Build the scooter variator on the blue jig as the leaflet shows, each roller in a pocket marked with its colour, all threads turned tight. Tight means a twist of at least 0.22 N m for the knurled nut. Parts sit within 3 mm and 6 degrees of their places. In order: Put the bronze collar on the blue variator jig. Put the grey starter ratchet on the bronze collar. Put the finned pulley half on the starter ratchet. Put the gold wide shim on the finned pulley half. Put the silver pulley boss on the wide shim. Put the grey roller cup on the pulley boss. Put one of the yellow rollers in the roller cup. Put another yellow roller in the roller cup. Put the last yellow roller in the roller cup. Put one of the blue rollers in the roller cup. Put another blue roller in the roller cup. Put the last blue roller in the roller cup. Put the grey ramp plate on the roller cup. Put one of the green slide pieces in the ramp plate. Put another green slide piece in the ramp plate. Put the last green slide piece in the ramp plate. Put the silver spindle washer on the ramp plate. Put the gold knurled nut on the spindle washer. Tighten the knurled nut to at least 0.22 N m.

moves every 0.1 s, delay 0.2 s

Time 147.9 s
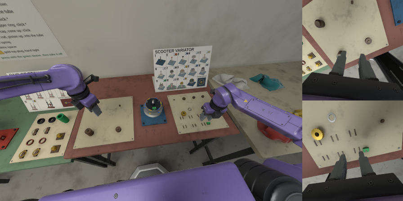C553 R580639319499600500600501505033e632581255 L433612315500600500587500450034e386532250 E491553

R516505499
R509503499
hold
hold
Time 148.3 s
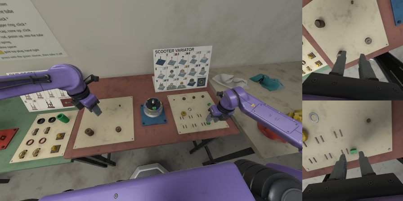C553 R588642318500600500600500504033e632584247 L433612315500600500587500450034e386531250 E491553

hold
R499507501
R499515501500501500500
R499522501
R499522500
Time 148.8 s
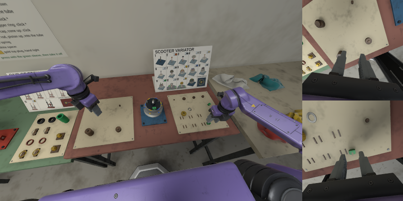C553 R589643318500600500600500504033e632584246 L433612315500600500587500450034e386531250 E491553

R500516500
R500509500
R500503500
hold
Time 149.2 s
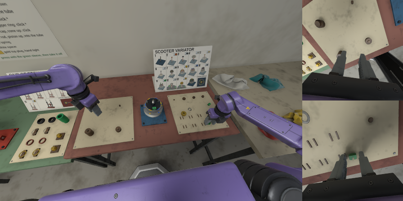C553 R588650318500600500600500503033e632583247 L433612315500600500587500450034e386531250 E491553

hold
R500500500500500500467
hold
hold
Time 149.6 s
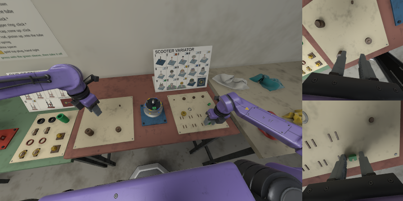C553 R588651318500600500600500503033e632584247 L433612315500600500587500450034e386531250 E491553

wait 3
R500487500
R498475501500499500500
R489468504500492500500
R478470507500483500500
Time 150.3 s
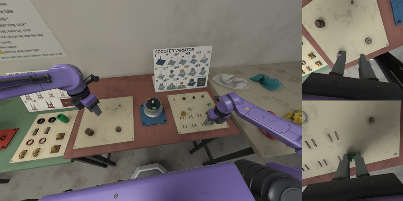C553 R588650318500600500600500503018e632584247 L433612315500600500587500450034e386531250 E491553

R465475511499472500500
R456479514499465500500
R451481516500461500500
R449482516500459501500
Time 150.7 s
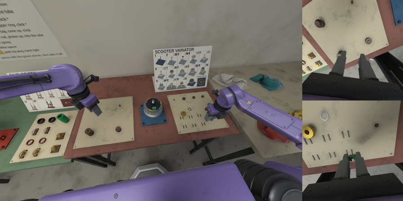C553 R582640320500600500598500520018e632581253 L433612315500600500587500450034e386531250 E491553

R449482515500459501500
R450482515500459501500
R450482516501460501500
R449482516500460501500
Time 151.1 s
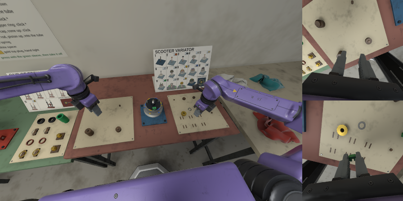C553 R565633325501600499577500564018e628571271 L433612315500600500587500450034e386531250 E491553

R449482516500459501500
R449482516500459501500e465481539
R449482516500459501500
R449482516500460501500
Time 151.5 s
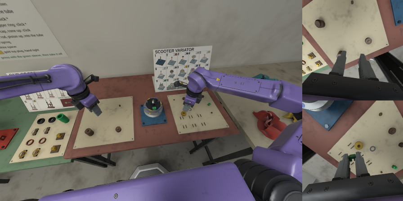C553 R547627331501600499538500592018e617561287 L433612315500600500587500450034e386531250 E491553

R449482517500460501500
R450483517500460501500
R450487516500460501500
R453492515500462501500
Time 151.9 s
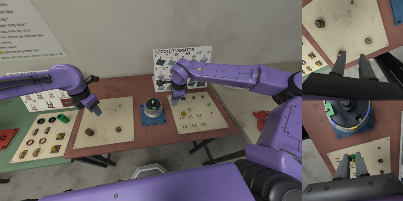C553 R529621336501600499490501599018e603555299 L433612315500600500587500450034e386531250 E491553

R463498512501470501500
R475502509501479501500
R487506504
R496506502500496501500
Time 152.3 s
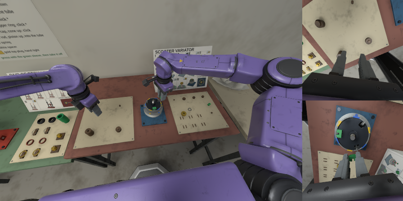C553 R513617341501600499447501585018e588551307 L433612315500600500587500450034e386531250 E491553

R499505500
hold
R500501500
hold
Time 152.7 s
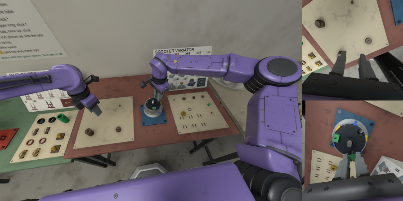C553 R510619342500600500439500579018e586552308 L433612315500600500587500450034e386532250 E491553

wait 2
R500501500500499500500
R500502499501499499500
R500504499501498499500
R500505499
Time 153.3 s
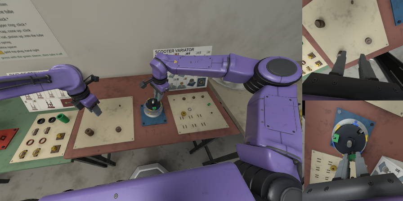C553 R510620342500600500439500579018e586552308 L433612315500600500587500450034e386532250 E491553

R500506499
R500506500
R500506501
R500505501
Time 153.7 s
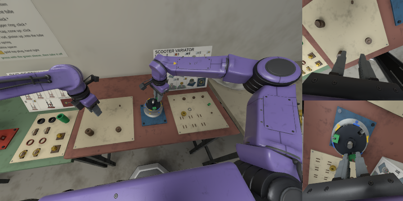C553 R510621342501600501438500578018e585552308 L433612315500600500587500450034e386532250 E491553

R500505501
R500505501
R500504501
R500503500
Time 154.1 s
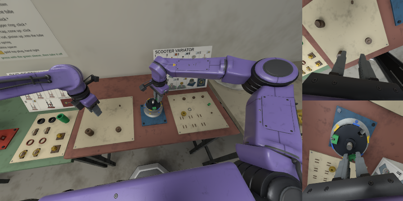C553 R510623342501600501438500578018e585553309 L433612315500600500587500450034e386532250 E491553

R500503499
hold
R500502500
R500501500500500500510
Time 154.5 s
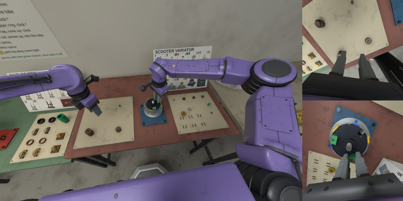C553 R510624342501600501438500578018e585554309 L433612315500600500587500450034e386532250 E491553

R500501500500500500508
hold
hold
hold
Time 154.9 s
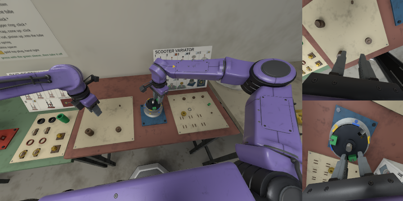C553 R510625342501600501438500578027e585554309 L433612315500600500587500450034e386532250 E491553

hold
R501490500
R502482500500501500500
R511481502500506500500
R523489503500512500507
R541501505500521500500
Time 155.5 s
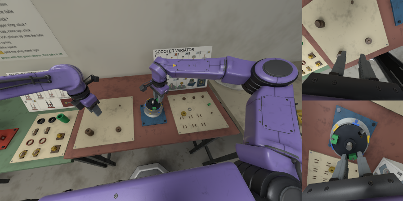C553 R510623342501600501438500578026e585553308 L433612314500600500587500450034e386532250 E491553

R555510507500528500500
R564516508500533500500
R566517507500534500500
R565517507500534500500
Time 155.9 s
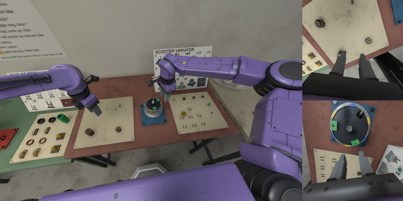C553 R522621344501600501456500590033e595553304 L433612315500600500587500450034e386532250 E491553

R565517507499534500500
R565518508499534500500e534520472
R566518508500534499500
R566518508500534499500
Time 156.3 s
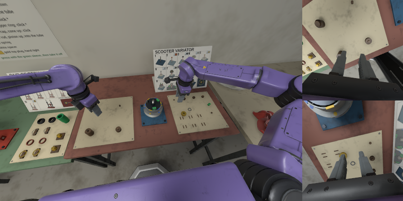C553 R545627347500600500496500600033e609558295 L433612315500600500587500450034e386532250 E491553

R565518508500534499500
R565517508500534500500
R564517508500534500500
R562516508500532499500
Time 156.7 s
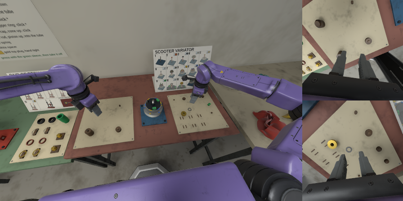C553 R568633350500600500537500593033e619565285 L433612315500600500587500450034e386532250 E491553

R557515507500530499500
R548513506500525499500
R538510505501520500500
R526507503500514499500
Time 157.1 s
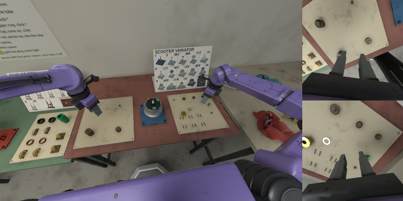C553 R589639352500600500570501571033e624569278 L433612315500600500587500450034e386532250 E491553

R517504502500509499500
R509502501
hold
hold
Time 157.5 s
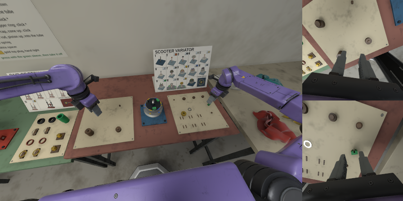C553 R600642354500600500583500556033e626571276 L433612315500600500587500450034e386532250 E491553

hold
R499508499
R499516499
R499523499
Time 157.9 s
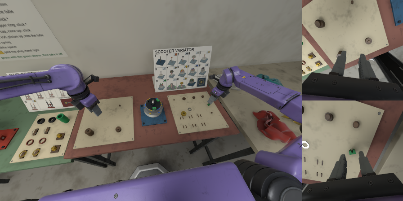C553 R602642354500600500584500555033e626571275 L433612315500600500587500450034e386532250 E491553

R500522500501500501500
R500516500
R500509500
hold
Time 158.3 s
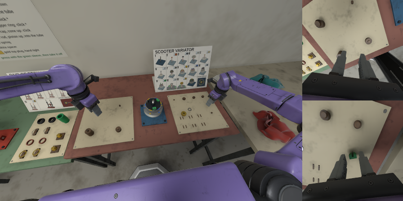C553 R601650354500600500584500555033e625572276 L433612314500600500587500450034e386531250 E491553

hold
hold
R500499500500500500467
hold
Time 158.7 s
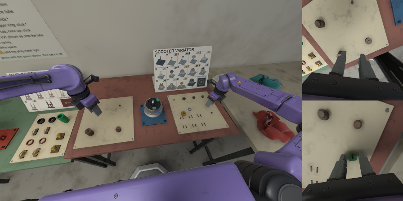C553 R601651354500600500584500555033e625572277 L433612315500600500587500450034e386531250 E491553

hold
R500500500
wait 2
R500487500
R498475499
R487467498500498500500
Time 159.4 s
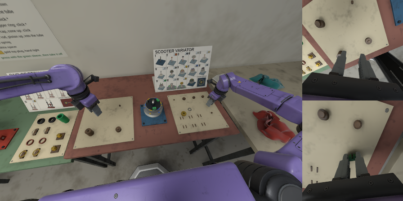C553 R601651354500600500584500555018e625572277 L433612315500600500587500450034e386532250 E491553

R472469496500495499500
R456474494499492499500
R445477493499490500500
R439479492499490500500
